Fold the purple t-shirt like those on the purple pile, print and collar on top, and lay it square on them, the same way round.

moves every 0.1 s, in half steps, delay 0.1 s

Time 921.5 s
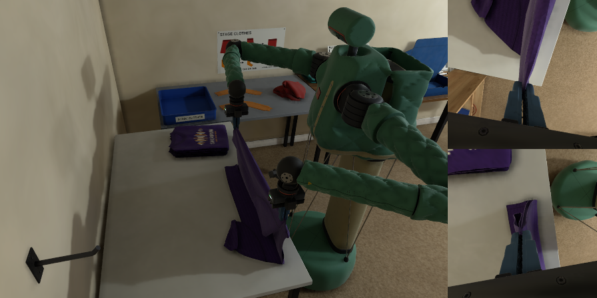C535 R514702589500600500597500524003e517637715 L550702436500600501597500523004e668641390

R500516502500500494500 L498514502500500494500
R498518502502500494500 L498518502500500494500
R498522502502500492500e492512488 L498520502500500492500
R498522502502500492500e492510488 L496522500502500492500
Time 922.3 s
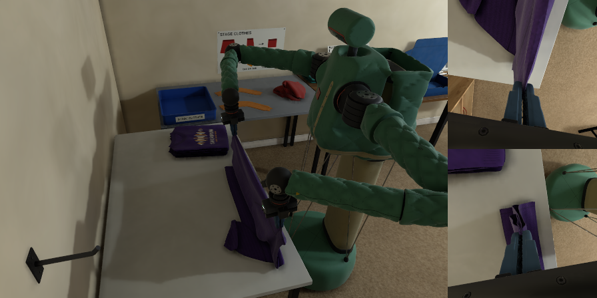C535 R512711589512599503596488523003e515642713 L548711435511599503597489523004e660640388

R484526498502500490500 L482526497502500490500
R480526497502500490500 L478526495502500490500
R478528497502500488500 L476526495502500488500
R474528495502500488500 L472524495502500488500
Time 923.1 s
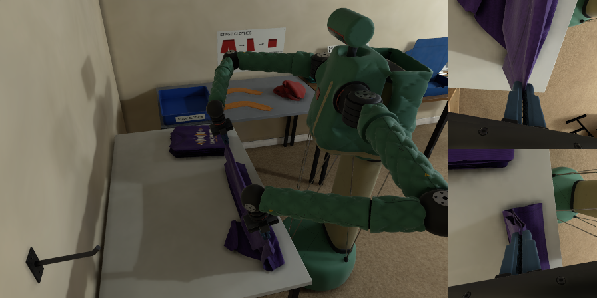C535 R501724587527596506593472523003e512650706 L536724432528596507593472523004e639640386

R462528493504500488500e483518461 L462526493502500488500
R464528493504500488500e483518459 L464526493502500488500
R464528493502500486500e483520457 L464528493502500486500
R466530493502500486500 L466528493502500486500e416504509
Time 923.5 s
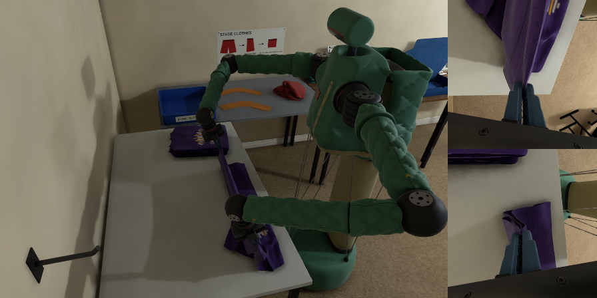C535 R493730584536593509590463522003e509653700 L528730430536593509590463522004e626641387

R468528493502500486500 L466528495502500488500
R470530495504500488500 L468526493502500488500
R470530495504500488500 L470530493502500486500
R472530495502500488500 L470528495502500488500
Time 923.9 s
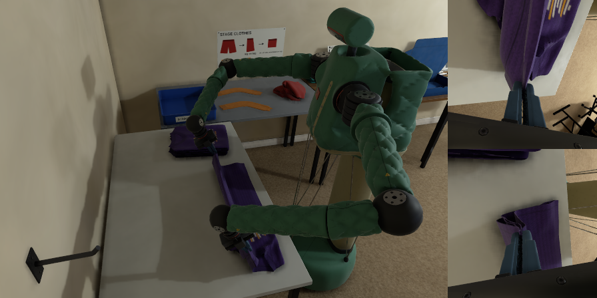C535 R486737583545588511586453521003e507658692 L521737429545589511586454521004e612642389

R472528495502500488500 L470530495502500488500
R472528495502500488500 L472528493502500488500
R472528495502500488500 L472526493502500488500
R474528495504500488500 L472526495502500488500
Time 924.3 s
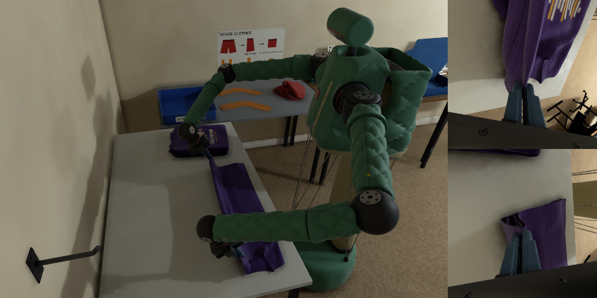C535 R479744581553584512581445520003e505663685 L514744427553584513582446520004e600644392

R474526495504500488500 L472524495502502488500
R474524495502500490500 L474522495502500488500
R476522495502500490500 L476522495502500490500
R478520495502500492500 L476520497502500492500
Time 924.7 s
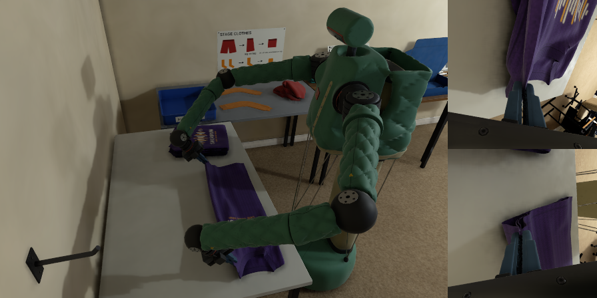C535 R473750580560579514577438518003e504667677 L508750425560579515576438519004e589648396

R478520495502500492500 L478518497500500492500e437518530
R480518497502500492500 L480516497500500492500e439518530
R482516497502500494500 L480514497500502492500e439520532
R484516496500500494500 L484514498502500494500
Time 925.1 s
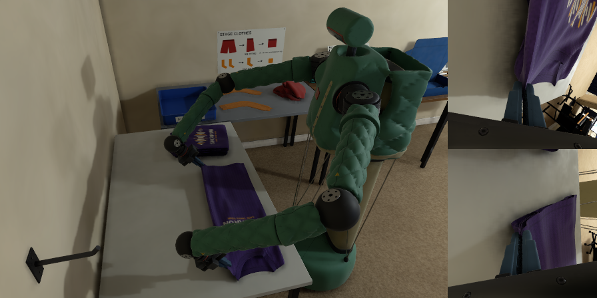C535 R468754579565574516573433517003e503671669 L503754424564575516573434518004e580650400

R484512498500500494500 L484512500502500494500
R488512498 L486512498
R490508498502500496500 L488508500500502496500
R492506500 L494504498500500496500
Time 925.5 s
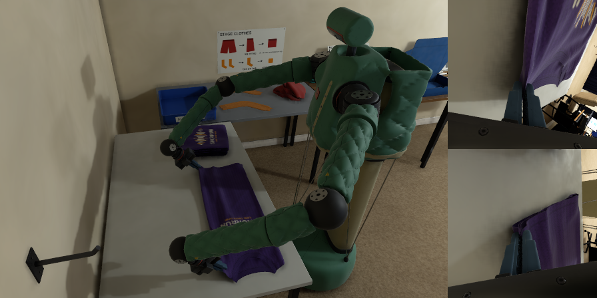C535 R465757578567572516570431517003e503673664 L499758424567572517570431517004e573653403

R494504500 L494502500
R498502500500498498500 L496500502500500498500
L500498502
R502498502500500500500
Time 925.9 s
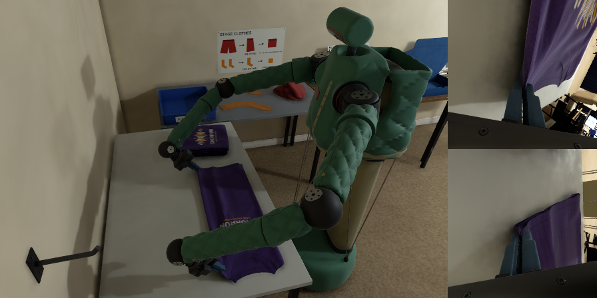C535 R464759577569571517569429517003e503675660 L498759423569571517569429517004e571654405

hold
hold
hold
R500498502 L500496500
R498498502 L498496500
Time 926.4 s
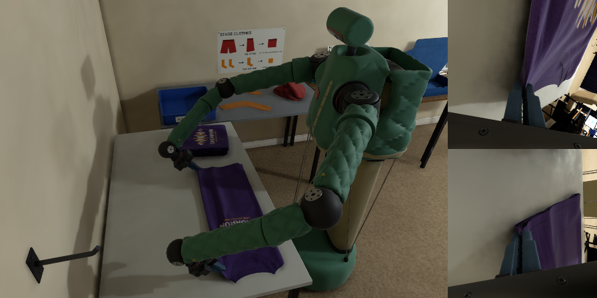C535 R463759577568571517569430517003e503675660 L498759423569571517569429516004e570655405

R494498500 L494496500
R492496500 L492496500
R490496500 L490496500
R490498500 L490496500
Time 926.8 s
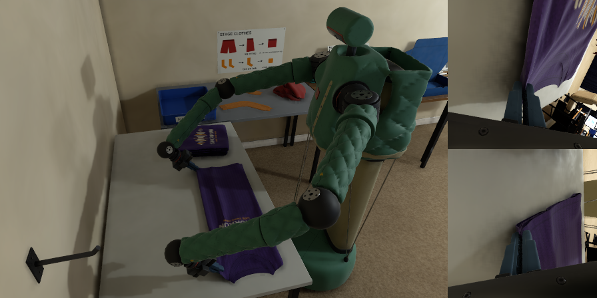C535 R462759577569571517569429517003e502675659 L496759423569571517569429517004e569655406

R492498500 L492496500
R496498500 L496496500
hold
hold
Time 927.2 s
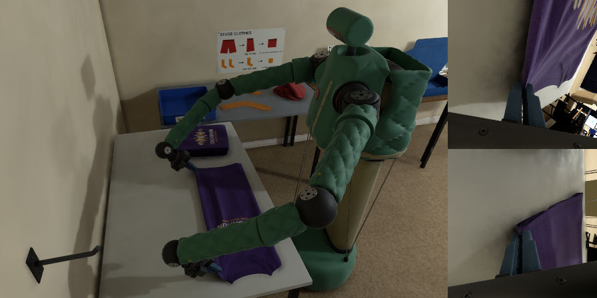C535 R460759576569571517569429517003e502675657 L494759422569571517569429516004e568655407

hold
hold
R502496502500500500522 L502496502500500500521
hold
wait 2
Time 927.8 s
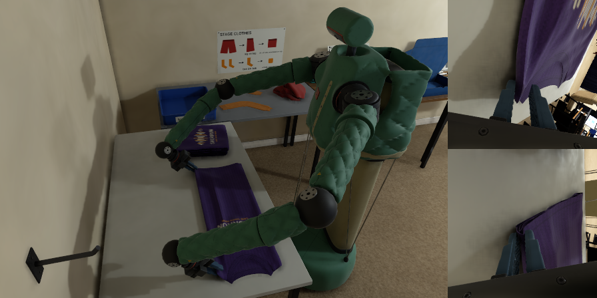C535 R460759576568571517569430517020e502675657 L494759422569571517569429516025e568655407

hold
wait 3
R498496500 L498494500
R492494500 L492492500
R484490498 L484490498
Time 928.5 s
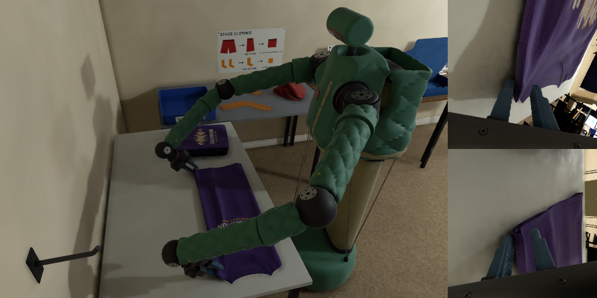C535 R459759576569571517569429517025e502675656 L494759422569571517569429516025e567655407

R480486497 L478486495
R476480495498500506500 L474480493498500506500
R476474495498500512500 L474472495498500512500e476494513
R476464495495500518500 L478462495495500518500
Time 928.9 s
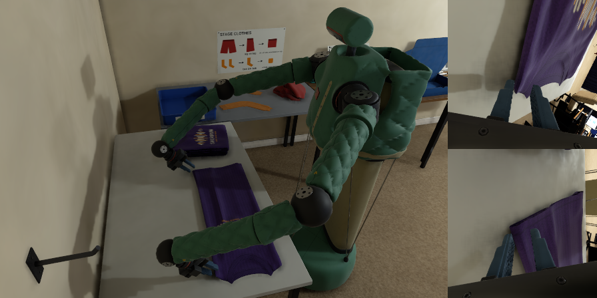C535 R454757575567573516571431517025e501674653 L489757421567572516570431517025e565655409

R480460497495500522500 L482456497493500522500
R488458500493500526500 L488456498493500528500
R496460500493500530500 L496460502493500530500
R504462500491500532500 L502460502493500532500
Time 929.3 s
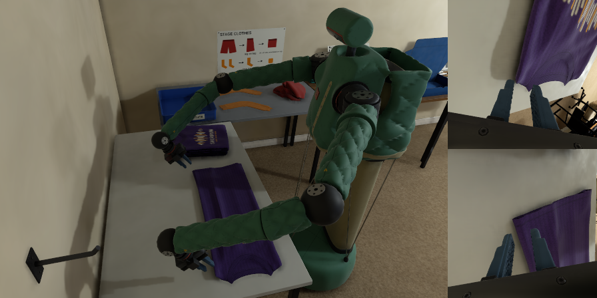C535 R451749574554583513581444519025e500667659 L485749420554583513581445519025e570649405

R508462502491500530500 L506462504493500530500
R512468504493500526500 L510466504493500526500
R512472502495500522500e501476522 L512472506495500522500
R512480500496500514500 L512478506498500516500
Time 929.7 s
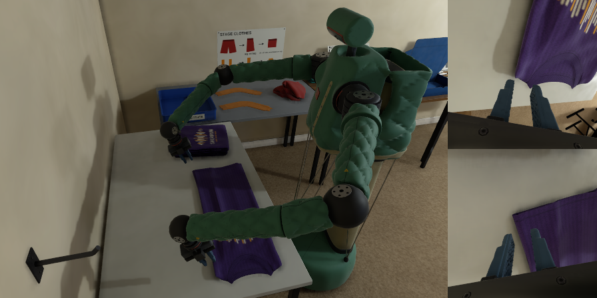C535 R452742574536593509590463522025e501659671 L486742421536593508590463522025e583645398

R508486502498500510500 L510484504498498510500
R506492502
hold
L502496504
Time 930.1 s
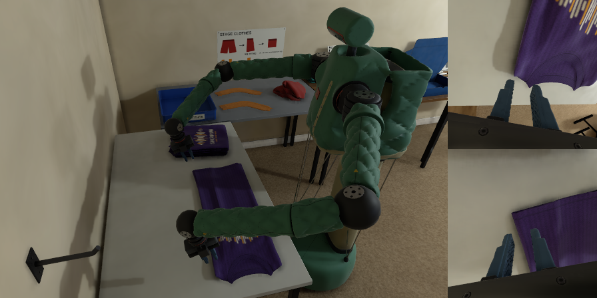C535 R453740574530595508592469523025e501656676 L487740421530595507592469523025e589643395

hold
R502496502
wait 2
R502496504
hold
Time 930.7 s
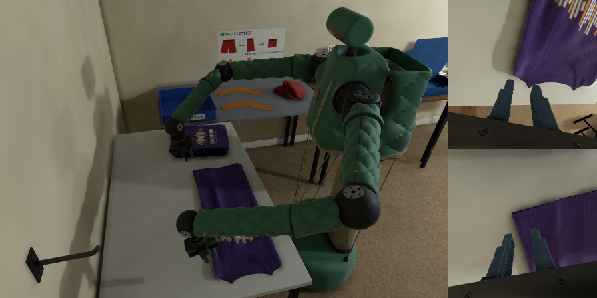C535 R453740574530595508592469522025e501656676 L487740421530595507592469523025e589643395

hold
hold
R504496498498500500537 L504496504500500500538
R504496494498498500500 L506496508500498502500
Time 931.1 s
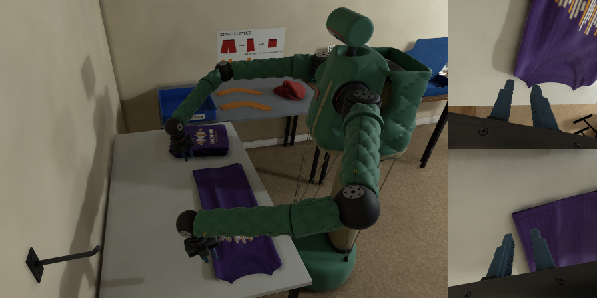C535 R453740574530595508592469522025e501655676 L487740421530595507592469523025e589643395

R506498490498494502500 L510496516498494502500
R508498484498490502500 L513496524498490502500
R511496478498486502500 L517496531498486502500
R513496472498484502500 L521496537498484502500e494496502
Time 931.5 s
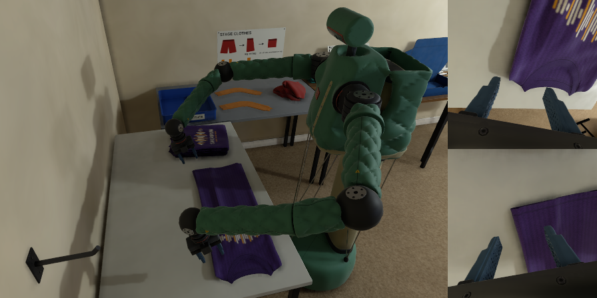C535 R454740571529595508591470528062e501656675 L489740425529595508591470528063e591643395

R515498466496480502500 L523496543496480502500
R517498463496478502500 L527496549496478502500
R519498459494476504500 L528496553496476502500
R521498453494474504500 L530498559496474502500
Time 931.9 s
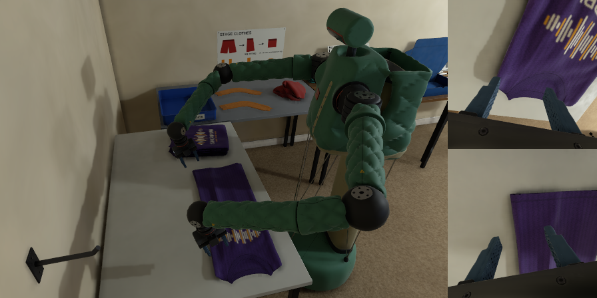C535 R457740564526596509587472541062e500656670 L494740434526596509587473541063e594642394

R519498453494472504500 L532498563494472504500
R520498449494470504500 L534498563494472504500
R522498447494468504500 L536496567494470504500
R522498445494466506500 L536496569494468504500
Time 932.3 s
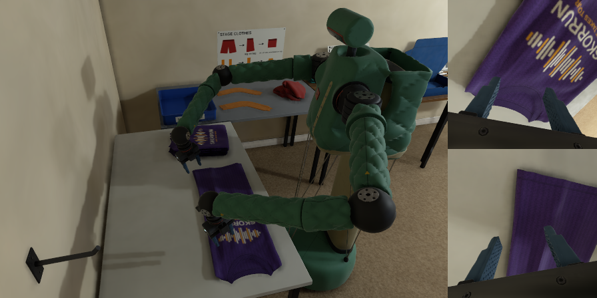C535 R461740553522597510577476560062e499657662 L500740446522597510577477559063e597643392

R524498443494466506500 L538498573494466504500e494500502
R524498443492466504500 L538500573494466504500e492498502
R524498443492466504500 L538498573494464504500
R522500441492464504500 L540500573494464504500
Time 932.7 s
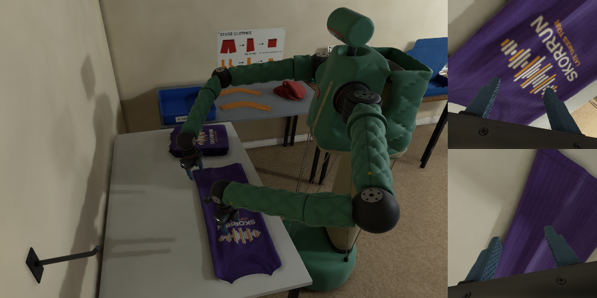C535 R465740543517598510563481576062e498657653 L506740459517598510564482575063e599642392

R522500443494464506500 L538498571494466504500
R524500443494464506500 L538500573494464504500
R524498443492464506500 L538500571494464504500
R522500443492466504500 L538500569494466506500
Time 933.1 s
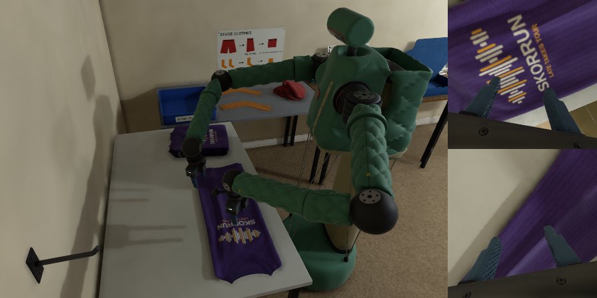C535 R469741530511599509541487590062e497657644 L514741474511599509543487590063e599644392

R522502447494468504500 L536502567494468506500e472506509
R522506447494468504500 L536506569496468504500e464508513
R519512453494470504500 L532510563496468504500e464512513
R519520455494472504500 L530518559494470504500e460518515
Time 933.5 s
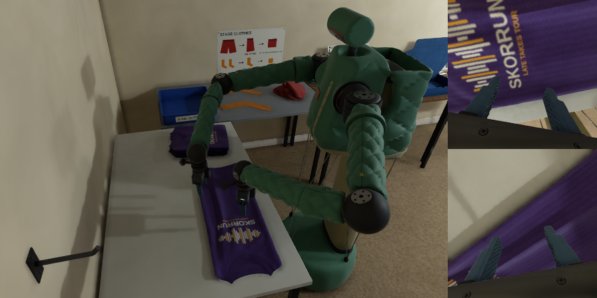C535 R473742518506600507519492598062e498658635 L521742488506600507520492598063e595645393

R517520457494474504500 L530522555494472502500e458516515
R517524459494474504500 L530524553496474502500
R515524464494476504500 L527524549496476504500
R515522466496480504500 L523522545496478504500
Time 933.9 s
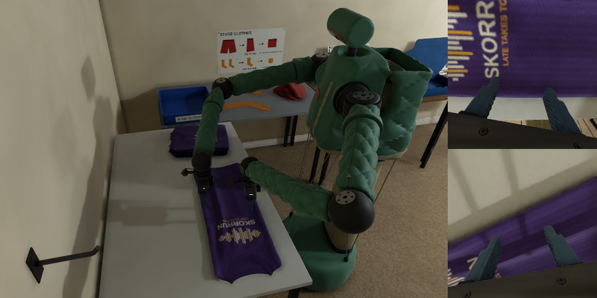C535 R477748507503600503497497600062e499661628 L528748500503600503498497600063e587648396

R515520470496482502500 L521522541496480502500
R513518474496484502500 L519520533498484502500
R509514480498486502500 L517516529498486502500
R508510484498490502500 L513512522498488502500
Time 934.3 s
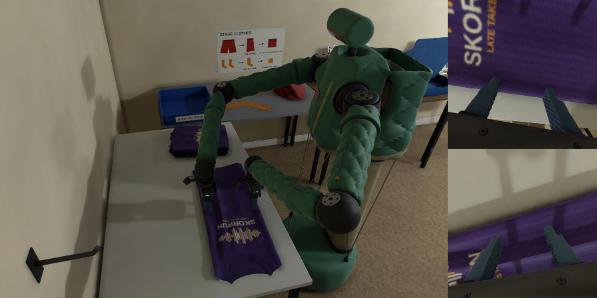C535 R479752502501600501485499599062e500664622 L531752507501600501485499599063e580653400

R506506490498492502500 L510506516498492502500
R504504494 L508502510
L504500506500498500500
R504498500
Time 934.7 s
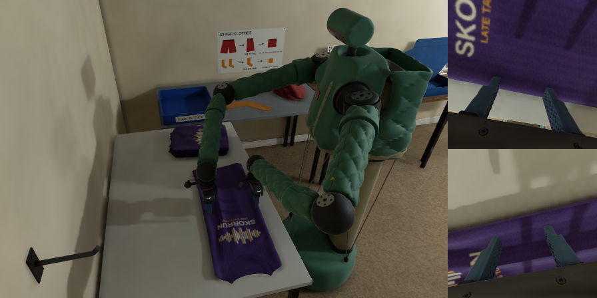C535 R480754499500600500479500598062e501665620 L533755510500600500479500598063e578655401

hold
R502496502500498500500
hold
hold
R502504502 L502504502
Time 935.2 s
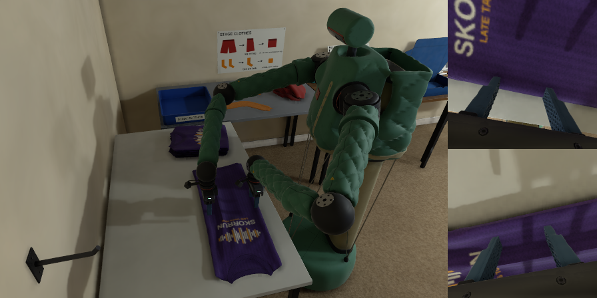C535 R480754499500600500479500598062e501665619 L533755510500600500479500598063e577656402

R502512502 L502510502
R502518502 L502516502
R502518502 L502518502
R502516502 L504518502e490502506
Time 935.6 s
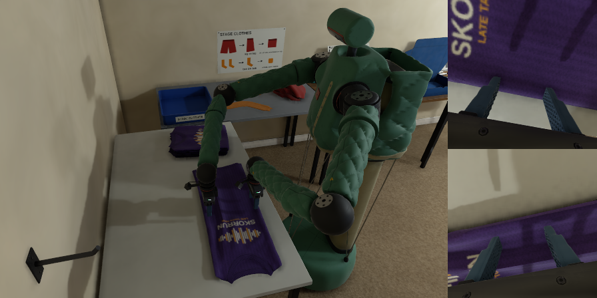C535 R480757499500600500479500598062e501667619 L533757510500600500479500598063e577657402

R502516502 L504516502e490504508
R502512502 L502514502
R504512502 L502512502
R502508502 L502510502
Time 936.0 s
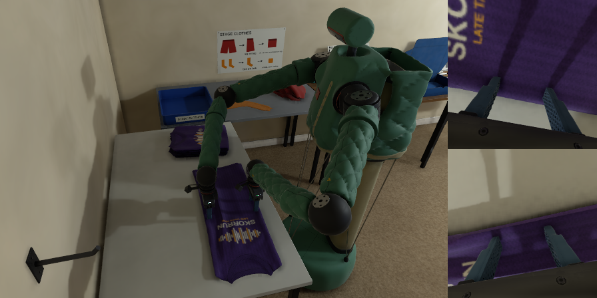C535 R480761499500600500479500598062e502669618 L533761510500600500479500598063e576658403

R502506502 L502506502
hold
hold
hold
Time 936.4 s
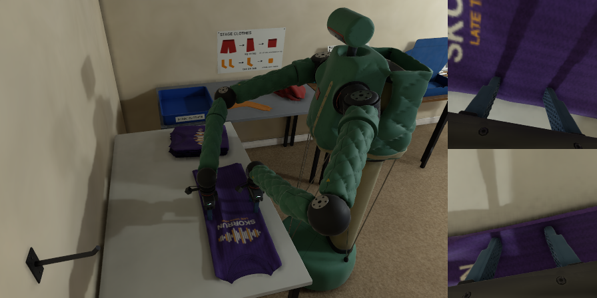C535 R480763499500600500479500598062e502670618 L533763510500600500479500598063e576659403

hold
R500500502 L502502502
R502504502 L502504502
hold
R502502502
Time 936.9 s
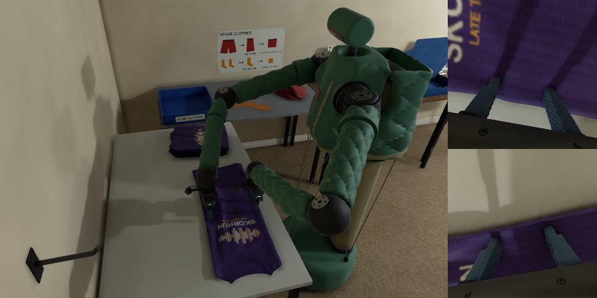C535 R480763499500600500479500598062e502670618 L534763511500600500479500598063e576659403

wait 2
R502502502500500500497 L502502502500500500497
L502502502500500500496
L502502502500500500508
R502502502500500500497 L502502502500500500497
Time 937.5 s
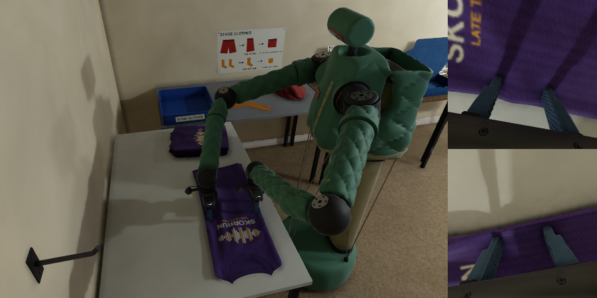C535 R480763499500600500479500598059e502670618 L533763511500600500479500598059e576659403

hold
R502502504500500500497
L502502502500500500497
R502502502500500500497
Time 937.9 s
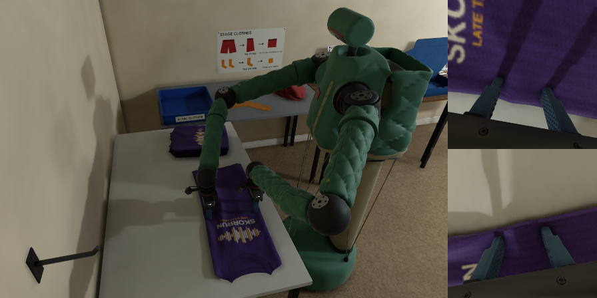C535 R480763499500600500479500598054e503670618 L533763511500600500479500598054e576659403

L502502500498500500497
R502500502500500500497
L502502502500500500497
R502502504500500500497
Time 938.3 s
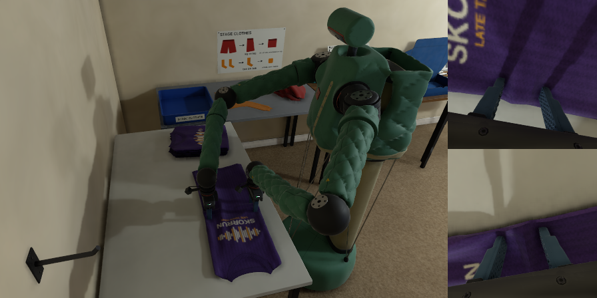C535 R480763499500600500479500598048e503670618 L533763511500600500479500598048e575659403

L502502500500500500497
R502502502500500500497
L502502502500500500497
R502502502500500500497
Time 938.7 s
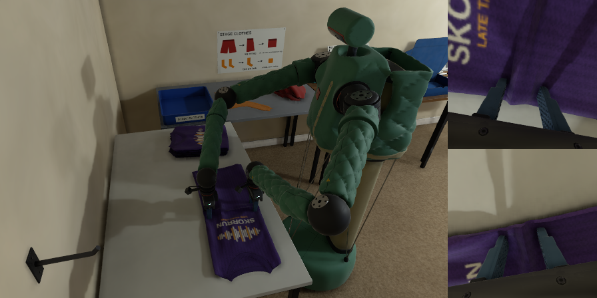C535 R480763499500600500479500598043e502670618 L533763511500600500479500598043e575659403

L502502502500500502497
R502502504500500500497
L502502500500500500497
R502502502500500500497
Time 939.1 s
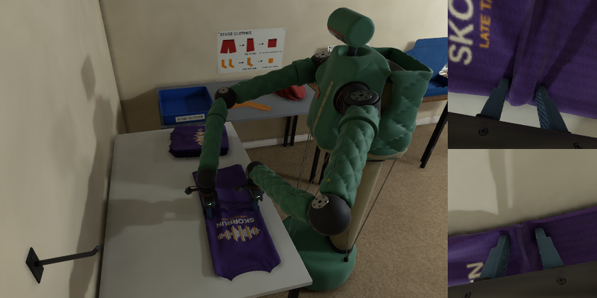C535 R480763499500600500479500598037e503670618 L533763511500600500479499598037e576659403

L502502502498500500497
R502502502500500500497
L504502502500500500497
R502502504500500500497
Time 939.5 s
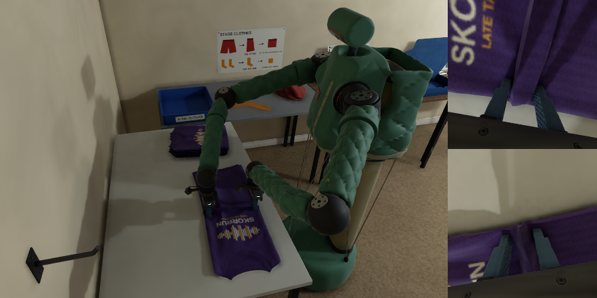C535 R480763499500600500479500598032e503670618 L533763511500600500479500598032e575659403

L502502502500500500497
R502502502500500502497 L502502502
L502502502500500500497
R502502502500500500497
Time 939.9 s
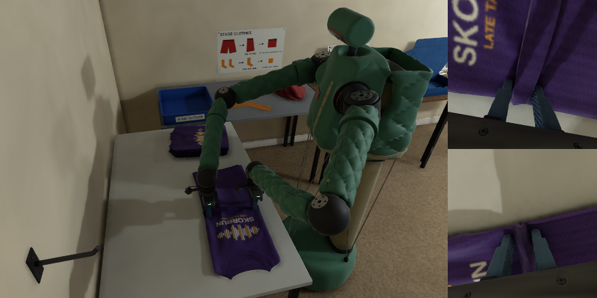C535 R480763499500600500479500598027e502670618 L533763511500600500479500598026e575659403

L504502500500500500497
R502502504500500500497
L502502500498500500497
R502502502500500500497
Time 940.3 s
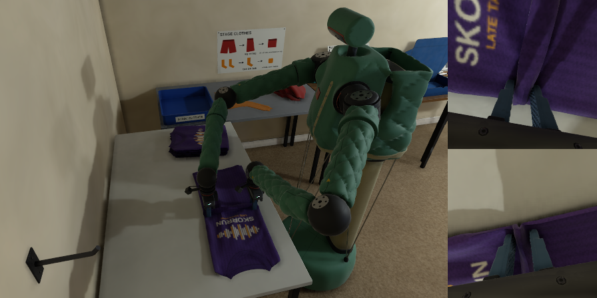C535 R480763499500600500479500598022e502670618 L533763511500600501479499598021e576659403

L502502502500500500497
R502502502500500500497
L504502502500500500497
R502502502500500500497
